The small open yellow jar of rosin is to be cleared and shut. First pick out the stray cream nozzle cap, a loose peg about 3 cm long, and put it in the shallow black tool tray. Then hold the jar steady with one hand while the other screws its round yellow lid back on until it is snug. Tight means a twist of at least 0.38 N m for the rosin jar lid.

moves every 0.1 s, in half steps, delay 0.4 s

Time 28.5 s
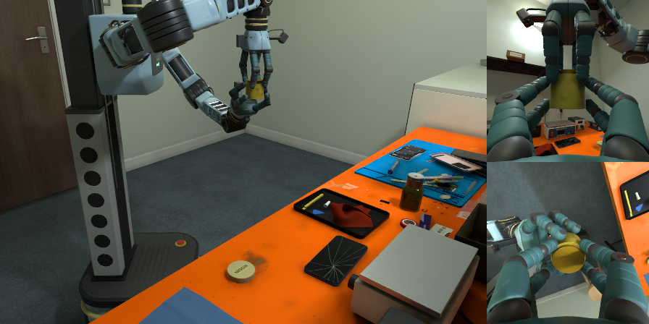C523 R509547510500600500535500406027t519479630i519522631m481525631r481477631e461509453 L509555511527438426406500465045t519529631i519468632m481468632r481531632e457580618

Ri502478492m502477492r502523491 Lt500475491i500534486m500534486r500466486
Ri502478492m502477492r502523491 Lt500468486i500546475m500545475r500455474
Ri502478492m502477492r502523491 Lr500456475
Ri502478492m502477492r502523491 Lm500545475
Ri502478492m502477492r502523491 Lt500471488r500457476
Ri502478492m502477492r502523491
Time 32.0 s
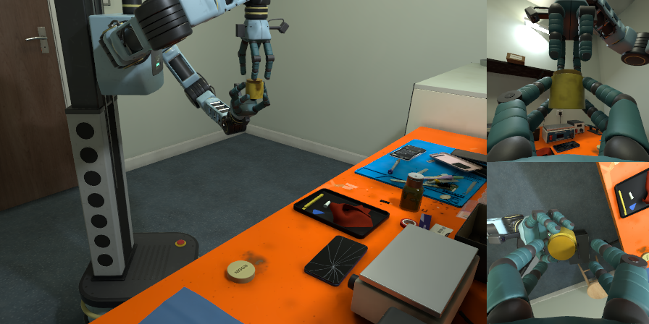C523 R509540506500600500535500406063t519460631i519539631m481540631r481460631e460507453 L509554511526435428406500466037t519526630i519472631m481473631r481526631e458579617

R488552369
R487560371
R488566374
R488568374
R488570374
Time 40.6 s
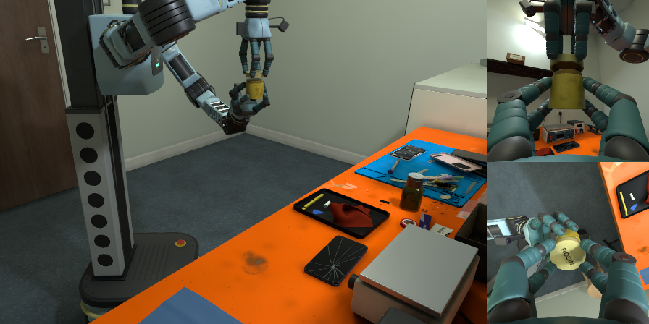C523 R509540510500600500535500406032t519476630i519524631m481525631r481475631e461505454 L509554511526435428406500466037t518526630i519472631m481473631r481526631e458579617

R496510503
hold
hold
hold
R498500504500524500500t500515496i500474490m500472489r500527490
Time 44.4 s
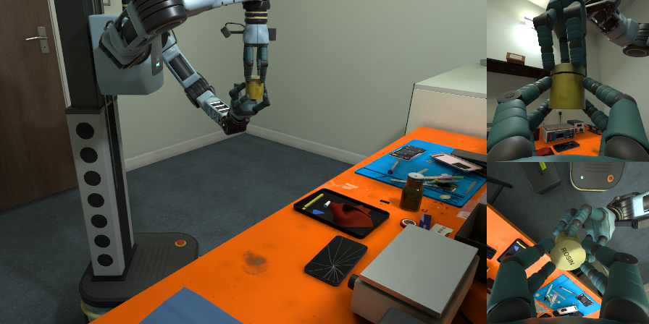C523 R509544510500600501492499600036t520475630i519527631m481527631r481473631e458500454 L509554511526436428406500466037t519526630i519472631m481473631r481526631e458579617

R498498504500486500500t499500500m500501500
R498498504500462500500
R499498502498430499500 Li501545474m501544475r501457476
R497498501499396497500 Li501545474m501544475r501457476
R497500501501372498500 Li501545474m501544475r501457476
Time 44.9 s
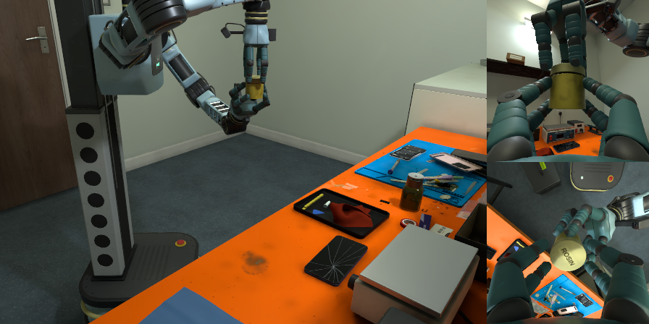C523 R509544510500600501492499600050t519467631i519533631m481533631r481467631e458500454 L509554511526435428406500466037t519526630i519473631m481473631r481526631e458579617

R496500503500358500500e505512498 Li501545474m501544475r501457476
R498498504500354500500 Li501545474m501544475r501457476
R498498504498352499500 Li501545474m501544475r501457476
R499498502501352498500e504508500 Li501545474m501544475r501457476
R497498501501350498500 Li501545474m501544475r501457476
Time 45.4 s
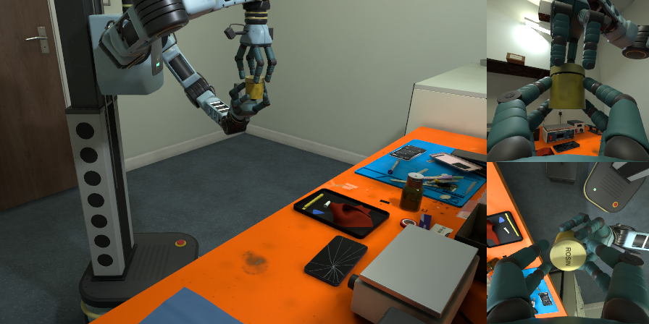C523 R509544510500600501438499578050t519467631i519533631m481533631r481467631e459502454 L509554511526435428406500466037t519526630i519473631m481473631r481526631e458579617

R497498501501350498500 Li501545474m501544475r501457476
R496498503499350497500 Li501545474m501544475r501457476
R496498503498352499500e504508500 Li501545474m501544475r501457476
R496498503498352499500 Li501545474m501544475r501457476
R497498501500364500500 Li501545474m501544475r501457476
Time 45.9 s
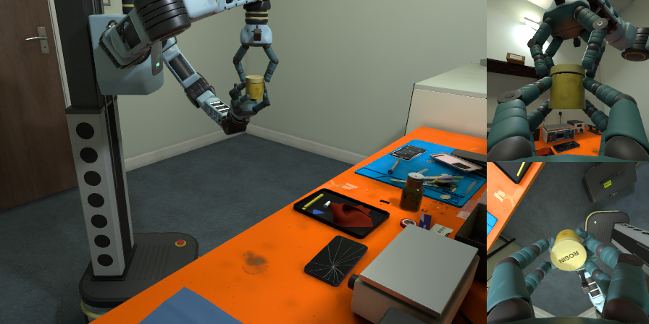C523 R509544510500600501401500488050t519467631i519533631m481533631r481467631e459503454 L509554511526435428406500466037t519526630i519473631m481473631r481526631e458579617

R499498502500384500500 Li501545474m501544475r501457476
R499498502500410500500 Li501545474m501544475r501457476
R499498502501430498500 Li501545474m501544475r501457476
R496498503501450498500 Li501545474m501544475r501457476
Li501545474m501544475r501457476
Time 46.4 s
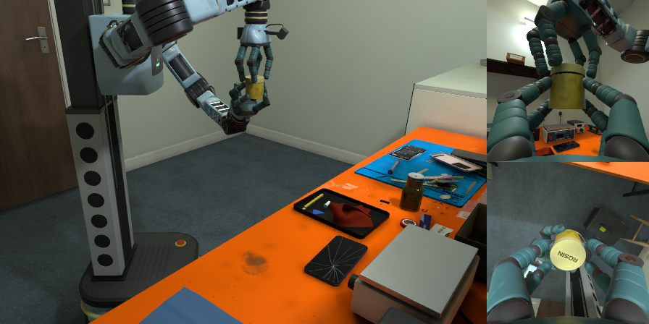C523 R509544510500600500456500410050t519467631i519533631m481533631r481467631e460505454 L509554511526435428406500466037t519526630i519473631m481473631r481526631e458579617

Li501545474m501544475r501457476
Li501545474m501544475r501457476
Li501545474m501544475r501457476
Li501545474m501544475r501457476
Rt500505500i500495500m500495500r500505500 Li501545474m501544475r501457476
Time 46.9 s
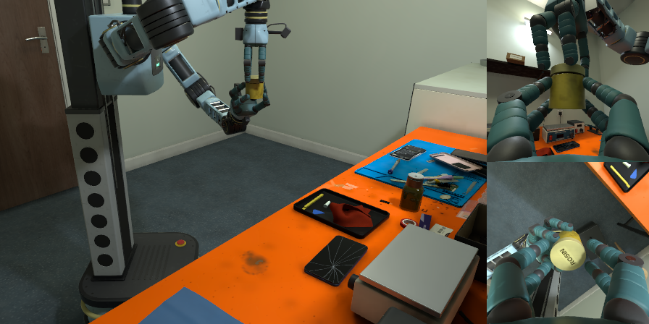C523 R509543510500600501495501400050t519467631i519533631m481533631r481467631e461507453 L509554511526435428406500466037t519526630i519473631m481473631r481526631e458579617

Li501545474m501544475r501457476
Rt500505500m500495500r500505500 Li501545474m501544475r501457476
Rt500504500i500496500m500495500r500505500 Li501545474m501544475r501457476
Rt500504500i500496500m500495500r500505500 Li501545474m501544475r501457476
Rt500502500i500496500m500499500r500505500 Li501545474m501544475r501457476
Rt500504499i500493499m500493498r500507498 Li501545474m501544475r501457476
Rt500516495i500476492m500475491r500525491 Li501545474m501544475r502457476
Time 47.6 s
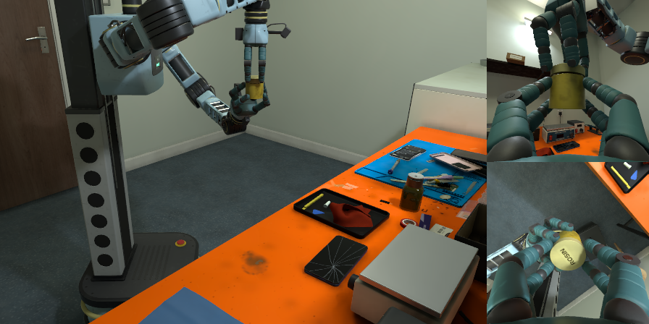C523 R509543510500600501496501400039t519473631i519529631m481528631r481472631e461507453 L509554511526435428406500466037t519526630i519473631m481473631r481526631e458579617

Rt500527489i500462482m500460481r500539481 Li501545474m501544475r502457476
Rt500529487i500458477m500457476r500542476 Li501545474m501544475r502457476
R497498501500504500500 Li501545474m501544475r502457476
R499498502500524500500t499526488e499492502 Li501545474m501544475r502457476
R499498502500552500500 Li501545474m502544475r502457476
R499498502500588500500t498523490i500462480m500461479r500538479 Li501545474m502544475r502457476
R496498503500618500500t498517494i500470487m500469487r500531487 Li502545474m502544475r502457477
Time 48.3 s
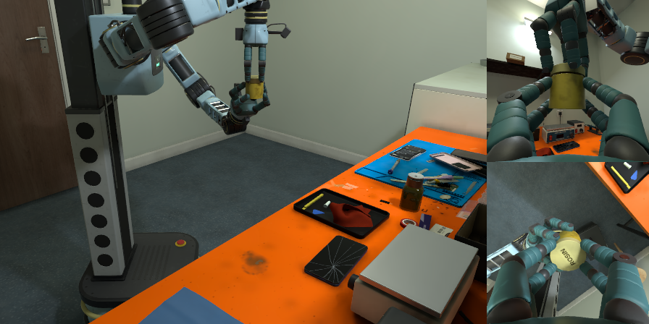C523 R509544510500600501496501400030t520478630i519524630m481525630r481476630e461507453 L509554510526435428406500466037t519526630i519473631m481473631r481526631e458579617

R496498503500636500500t498518493i500469486m500467485r500532485e496488503 Li502545474m502544475r502457477
R496498503500644500500t498522492i500465483m500463482r500536482 Li502545474m502544475r502457476
R498498504500648500500t498525489i500461479m500459478r500540478 Li502545474m502544475r502457476
R499498502499650502500t499526488i500459477m500458476r500541476 Li502545474m502544475r502457477
R499500502499650502500 Li502545474m502544475r502457477
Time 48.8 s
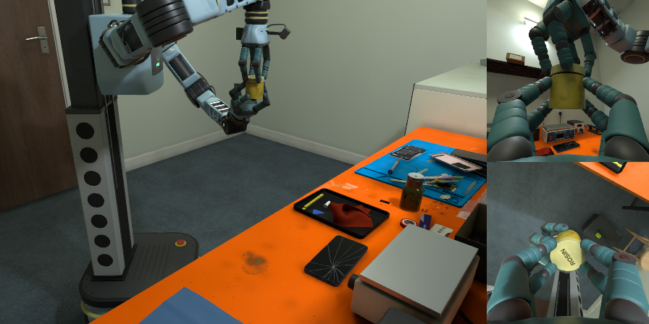C523 R509544510500600501458500409030t520478629i519524630m481525630r481476630e460506453 L509554510526436428406500466037t519526630i519473631m481473631r481526631e458579617

R497498501500650500500m501458477e496486503 Li502545474m502544475r502457477
R496498503500650500500 Li502545474m502544475r502457477
R496498503500648500500 Li502545474m502544475r502457477
R496498503499638502500 Li502545474m502544475r502457477
R499498502499626502500 Li502545474m502544475r502457477
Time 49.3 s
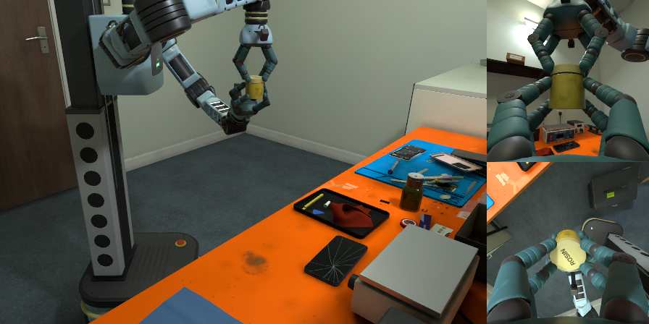C523 R509544510500600500401500487030t520478629i519524630m481525630r481476630e460504454 L509554511526435428406500466037t519526630i519473631m481473631r481526631e458579617

R499498502500602500500e498490504 Li502545474m502544475r502457476
R499498502500580500500 Li502545474m502544475r502457476
R496498503500562500500t498522491i501463480m501462480r501538480 Li502545474m502544474r502457476
R496498503500552500500t498525489i501459477m501458476r501541477 L496498503501498498500i502545474m502544474r502457476
R499498502500548500500i501459477m501458476r501541477 Li502545474m502544475r502457476
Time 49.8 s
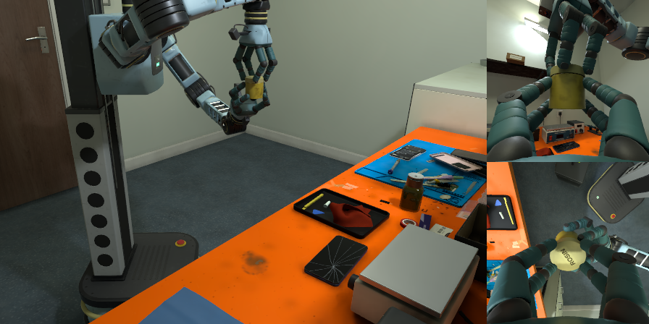C523 R509544510500600500434500575030t520478629i519524630m481525630r481476630e459502454 L509554511526435428406500466037t519526630i519472631m481473631r481526631e458579617

R499498502500544500500i501460477m501458476r501541477 Li502545475m502543476r502458477
R499498502499538502500i501459477m501458477r501541477 Li502545475m502543476r502458477
R499498502497530501500i501459477m501458477r501541477 Lt498473490i502546473m502543475r502458477
Ri501459477m501458477r501541477 Li502547472m502543475r502459477
R499498502498512499500i501459477m501458477r501541477 Li502546473m502543475r502459477
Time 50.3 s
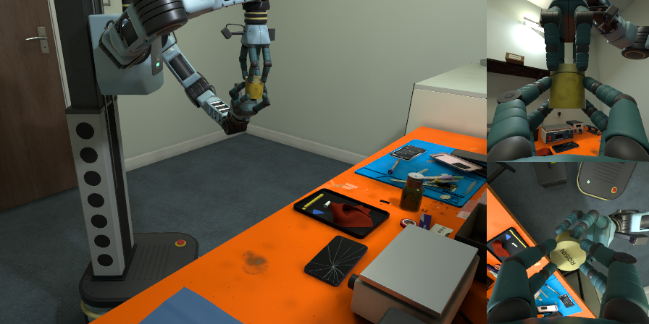C523 R509544510500600501470499595030t520478629i519524630m481525630r481476630e458501454 L509554511526435428406500467037t520526630i519472631m481474630r481525631e459579617

Ri502459477m502458477r502541477 Li502546473m502543475r502459477
Ri502459477m502458477r502541477 Li502546473m502543476r502459477
Ri502459476m502458476r502541476 Li502547473m502543476r502459477
Ri502459476m502458476r502541476 Li502547473m502543476r502459477
R499498502498512499500i502459476m502458476r502541476 Li502546473m502543475r502459477
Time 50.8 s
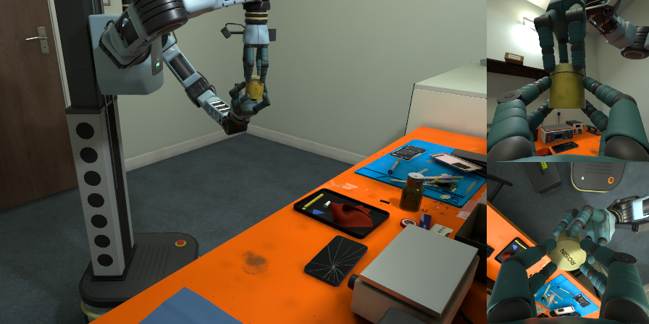C523 R509544510500600501489499599030t520478629i519524630m481525630r481476630e458501454 L509554511525435428405500467037t520525630i519472631m481474630r481524631e459579617

R499500502498524499500i502459477m502458477r502541477 Li502546473m502543475r502459477
R499500502498532499500i502459477m502458477r502541477 Li502546473m502543476r502459477
R499498502497534501500i502459476m502458476r502541476 Li502546473m502543475r502459477
R499498502497528501500i502460477m502458476r502542476 L497498501i502546473m502543475r502459477
Ri502460477m502458476r502541476 Li502546472m502543475r502459477
R499498502500512500500i502460477m502458476r502541476 Li502546473m502543475r502459477
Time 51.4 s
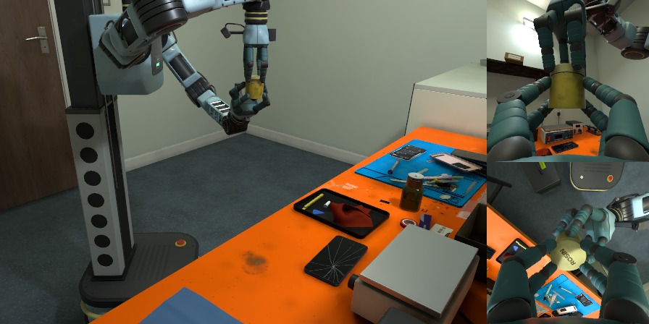C523 R509544510500600501493499600030t520478629i519524630m481525630r481476630e458501454 L509554511525435428405500468037t520525630i519472631m481474630r481524631e459579617

Ri502460477m502458476r502541476 Li502546473m502543475r502459477
Ri502460477m502458476r502541476 Li502547473m502543476r503460478
Ri502460477m502458476r502541476 Li502547473m502543476r503460478
Ri502460477m502458476r502541476 Lt499480494i502538482m502535484r502468485
Rt498526489i502460477m502459476r502541476 Lt499493499i501514497m501513497r501488497
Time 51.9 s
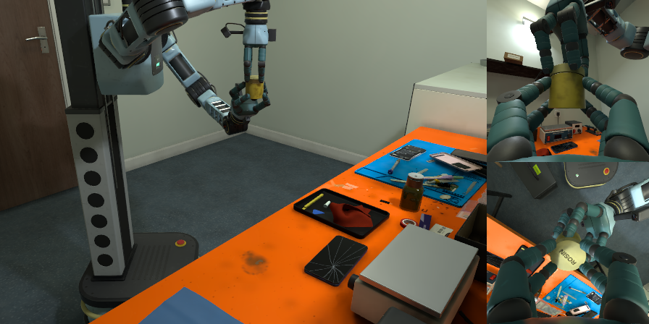C523 R509544510500600501507499600030t519477629i519524630m481524630r481476630e458500454 L509554511524435428405500468037t520525630i519471631m481474630r481524631e459578617

Ri502460477m502459476r502541476 Lt500501500i500499500m500499500r500501500
R497500501i502460477m502459476r502541476 Lt500503500i500497500m500497500r500503500
Ri502460477m502459477r502541476e500492504 Lt500505500i500497499m500496499r500505500
Rt499525490i502460477m502458477r502542476 Lt499514501i500490500m500488500r500516500
R496498503498502499500t499523491i502463480m502461480r502539479 Lt499514501i500491500m500488500r500514500
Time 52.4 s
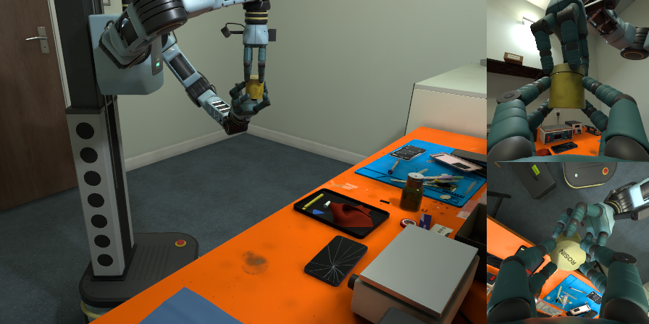C523 R509544510500600501507499600030t519477629i519524630m481524630r481476630e458501454 L509554511524435428405500468038t520525630i519470631m481473631r481524631e459578617

Rt499517495i503471487m503469487r503531486 Lt499508501i500495500m500492500r500510500
Rt498517495i503471487m503470487r503531486 Lr500503500
R499498502i503471487m503470487r503531486
R500498500i503471487m503470487r503531486
R505496487i503471487m503470487r503531486
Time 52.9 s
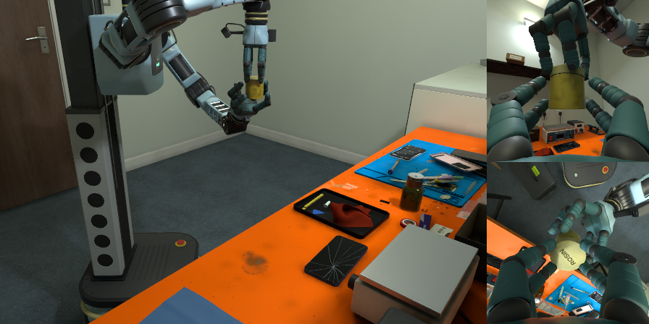C523 R509544510500600501510499600030t520477629i519524630m481524630r481476630e458500454 L509554511526435428406500466061t519538631i519461631m481462631r481537631e458579617

R511496467i503471487m503470487r503531486 Lm500501500
R520496436i503471487m503470487r503531486
R528498408i503471487m503470487r503531486
R532506388i503471487m503470487r503532486
R531518376t498521493i503467484m503466484r503535483
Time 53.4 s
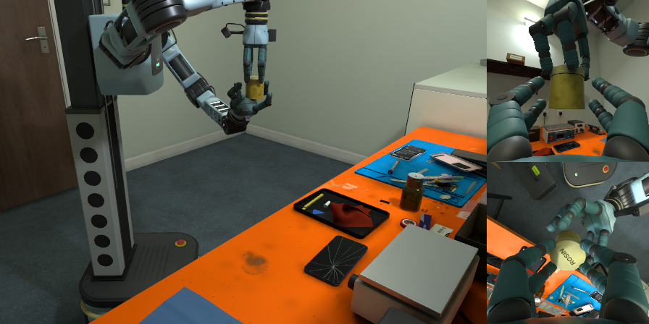C523 R509544509500600500510500600031t520477630i519524630m481524630r481476630e458500454 L509554511526435428406500465064t519540631i519460631m481459631r481540631e458579617

R526536374t498524490i503463480m503462480r503539479
R522550373t498526489i503460477m503459477r503542476
R516560375i503460477m503459477r503542476
R516566375i503460477m503459477r503542476e470532480
R515568377i503460477m503459477r503542476
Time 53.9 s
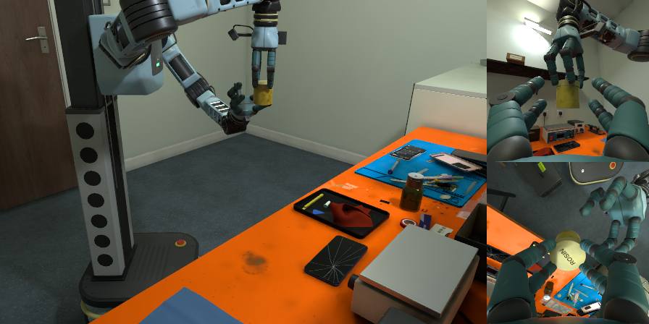C523 R515545492500600501510499600031t520477630i519524630m481524630r481476630e453505449 L509554510526436428406500465064t519540631i519460631m481460631r481540631e458579617

R515568377i503460477m503459477r503542476
R513568378i503460477m503459477r503542476
R514568376i503460477m503459477r503542476
R514568376i503460477m503459477r503542476
R515568377i503460477m503459477r503542476
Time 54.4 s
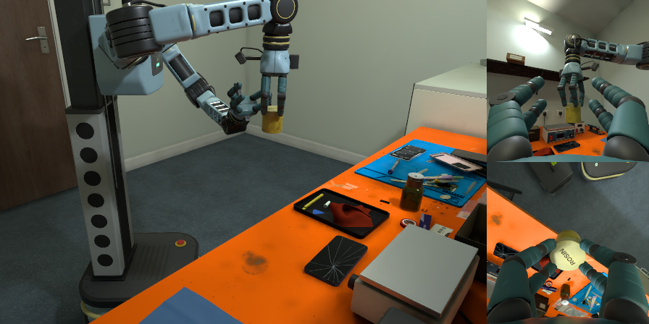C523 R519556467499600502510499600030t520477630i519524630m481524630r481476630e447512444 L509554510526436428406500465064t519540631i519460631m481460631r481540631e458579617

R514570379i503460477m503459477r503542476
R512572382i503460477m503459477r503542476
R509576396i503460477m503459477r503542476
R508578416i504460477m504459477r503542476
R506584442i504460477m504459477r504542476e538518518
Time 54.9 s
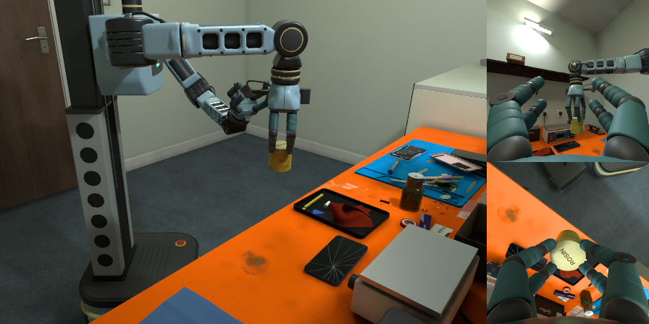C523 R523570442499600502510498599030t520477630i519524630m481524630r481476630e446517443 L509554510526436428406500465064t519540631i519460631m481460631r481540631e458579617

R503588468i504460477m504459477r504542476
R501580485i504460477m504459477r504542476
R498570495t497526489i504460477m504459477r504542476
R499552502i504460477m504459477r504542476
R499538502i504460477m504459477r504542476
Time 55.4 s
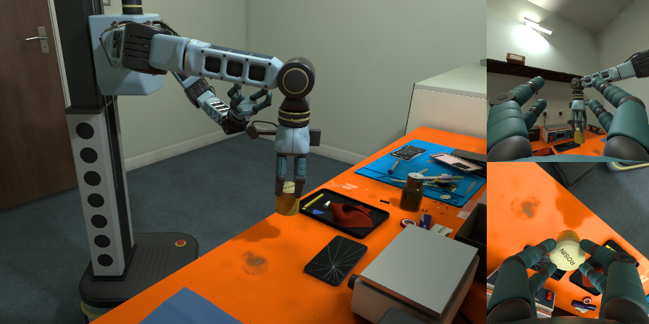C523 R525586423499600502510498599030t520477630i519524630m481524630r481476630e453520446 L509554510526436428406500465064t519540631i519460631m481460631r481540631e458579617

R498520504i504460477m504459477r504542476
Ri504460477m504459477r504542476
Ri504460477m504459477r504542476
Ri504460477m504459477r504542476
Ri504460477m504459477r504542476
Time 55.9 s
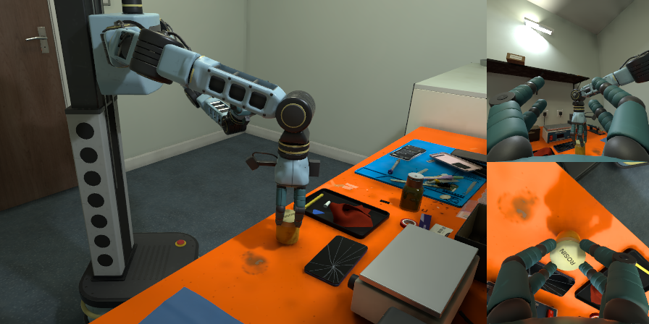C523 R525600420500600501510499600030t520477630i519524630m481524630r481476630e457524448 L509554510526436428406500465064t519540631i519460631m481460631r481540631e458579617

Ri504460477m504459477r504542476
Rt499514495i503477491m503477491r503523491
Rt500501500i500499500m500501500r500499500
Rt500498500i500502500m500502500r500498500
Rt500496500i500504500m500503500r500497500
Rt499489500i500510500m500509500r500491500
Rt499487500i500511500m500510500r500490500
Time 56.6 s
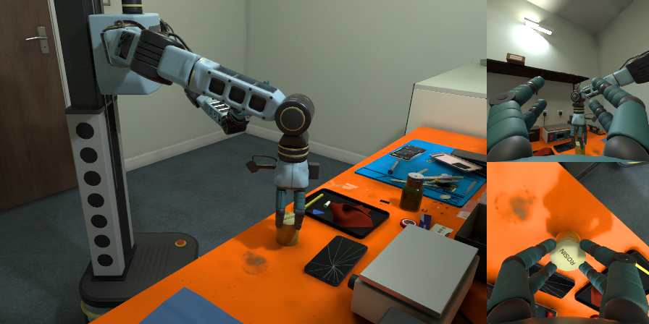C523 R525601421500600500510500600031t520477630i519524630m481524630r481476630e457524448 L509554511526435428406500465064t519540631i519460631m481460631r481540631e458579617

Rt499492500r500492500
Rt499497501i500503501m500503501r500497501
hold
hold
R497490501
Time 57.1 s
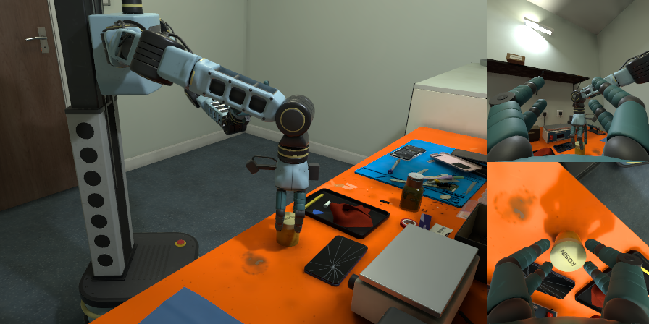C523 R525601420500600500510500600046t519469630i519531630m481531631r481469631e457524448 L509554510526435428406500465064t519540631i519460631m481460631r481540631e458579617

R497478501
R497454501
R498428504
R498406504
R496396503
R496404503
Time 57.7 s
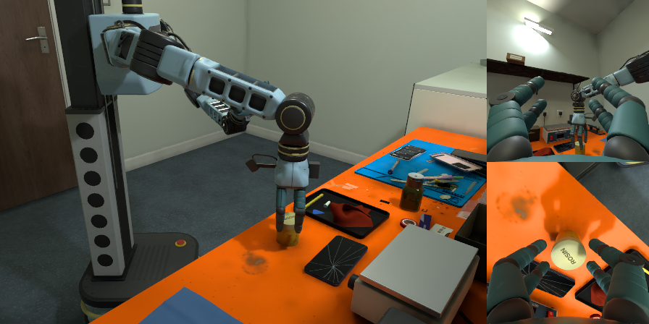C523 R525600420500600500510500600057t518463631i519536631m481536632r481464632e456524448 L509554511526435428406500465064t519540631i519460631m481460631r481540631e458579617

R496424503
R498448504
hold
R497486501
hold
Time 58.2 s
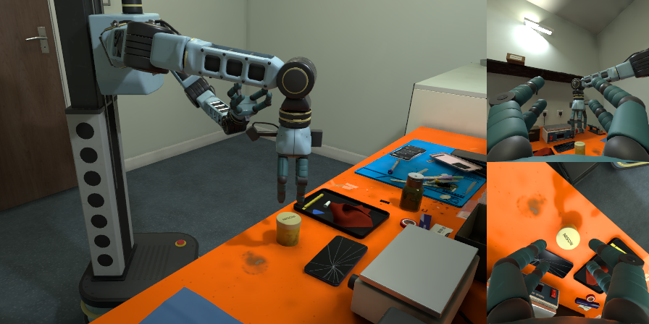C523 R525582420500600500510500600057t518463631i519536631m481536632r481464632e453519446 L509554511526435428406500466064t519540631i519460631m481460631r481540631e458579617

hold
hold
hold
hold
hold
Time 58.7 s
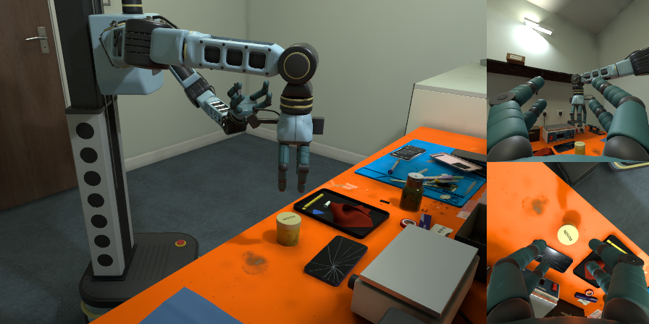C523 R525578420500600501510499600057t518463631i519536631m481536632r481464632e453518446 L509554510526435428406500465064t519540631i519460631m481460631r481540631e458579617

hold
hold
hold
hold
hold
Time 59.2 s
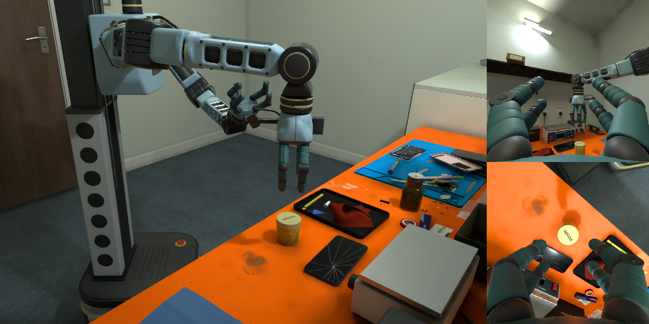C523 R525578420500600501510499600057t518463631i519536631m481536632r481464632e453518446 L509554511526435428406500465064t519540631i519460631m481460631r481540631e458579617

hold
hold
hold
hold
hold
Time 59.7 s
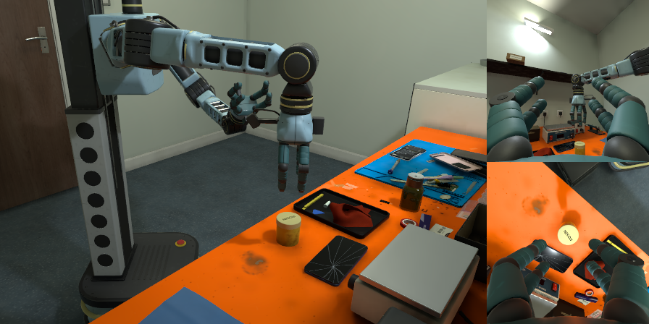C523 R525578420500600501510499600057t518463631i519536631m481536632r481464632e453518446 L509554511526435428406500465064t519540631i519460631m481460631r481540631e458579617

done
